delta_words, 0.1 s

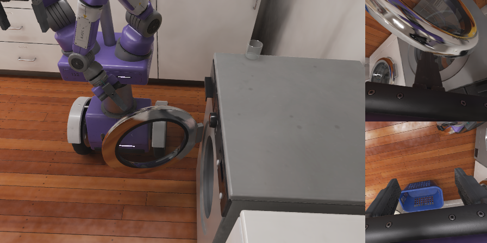R -402 344 655, 0 100 0, 100 0 -2, 94. L -193 692 716, 57 80 -20, 71 -36 61, 0. Camera 1383, 4 73 68, 100 -5 0

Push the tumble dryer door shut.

R right 0 L left 28 down 19 away 19 tipaway 2 cw 8 tipleft 2
